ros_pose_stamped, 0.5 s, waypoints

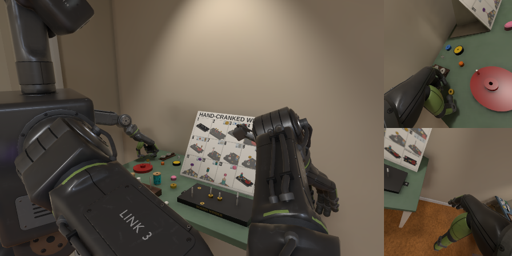R 433 -330 968, -1 0 -100, 100 1 -1, 96, tips 15 -12 123, 21 106 124, 4 106 125, -13 107 122, -28 104 102. L 443 514 818, -1 0 -100, -97 24 1, 15, tips 18 -26 106, 17 -68 108, 7 -44 74, -10 -40 66, -22 -39 59. Base. Camera 17 -589 1264, 52 82 -24, 85 -53 -1
right_pose: {position: {x: 0.4327, y: -0.3303, z: 0.9680}, orientation: {x: -0.705, y: -0.709, z: 0.002, w: 0.003}}
right_gripper: {position: 0.0960}
right_thumb: {thumb_x: 0.0150, thumb_y: -0.0121, thumb_z: 0.1231}
right_index: {index_x: 0.0211, index_y: 0.1057, index_z: 0.1242}
right_middle: {middle_x: 0.0040, middle_y: 0.1064, middle_z: 0.1253}
right_ring: {ring_x: -0.0125, ring_y: 0.1067, ring_z: 0.1216}
right_little: {little_x: -0.0281, little_y: 0.1044, little_z: 0.1022}
left_pose: {position: {x: 0.4432, y: 0.5144, z: 0.8178}, orientation: {x: 0.618, y: -0.786, z: -0.001, w: 0.005}}
left_gripper: {position: 0.0146}
left_thumb: {thumb_x: 0.0175, thumb_y: -0.0262, thumb_z: 0.1064}
left_index: {index_x: 0.0175, index_y: -0.0679, index_z: 0.1076}
left_middle: {middle_x: 0.0067, middle_y: -0.0437, middle_z: 0.0737}
left_ring: {ring_x: -0.0096, ring_y: -0.0404, ring_z: 0.0658}
left_little: {little_x: -0.0216, little_y: -0.0390, little_z: 0.0595}
base: {forward: 0.0000, left: 0.0000, turn_left: 0.000}

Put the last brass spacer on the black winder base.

right_pose: {position: {x: 0.4326, y: -0.3304, z: 0.9681}, orientation: {x: -0.705, y: -0.709, z: 0.002, w: 0.003}}
right_thumb: {thumb_x: 0.0149, thumb_y: -0.0120, thumb_z: 0.1231}
right_index: {index_x: 0.0211, index_y: 0.1056, index_z: 0.1243}
right_ring: {ring_x: -0.0126, ring_y: 0.1067, ring_z: 0.1216}
right_little: {little_x: -0.0282, little_y: 0.1043, little_z: 0.1022}
left_pose: {position: {x: 0.4445, y: 0.5148, z: 0.7900}, orientation: {x: 0.618, y: -0.786, z: -0.001, w: 0.004}}
left_thumb: {thumb_x: 0.0174, thumb_y: -0.0266, thumb_z: 0.1065}
left_index: {index_x: 0.0175, index_y: -0.0679, index_z: 0.1075}
left_middle: {middle_x: 0.0067, middle_y: -0.0441, middle_z: 0.0730}
left_ring: {ring_x: -0.0096, ring_y: -0.0406, ring_z: 0.0659}
left_little: {little_x: -0.0215, little_y: -0.0391, little_z: 0.0592}
base: {forward: 0.0000, left: 0.0001, turn_left: 0.000}
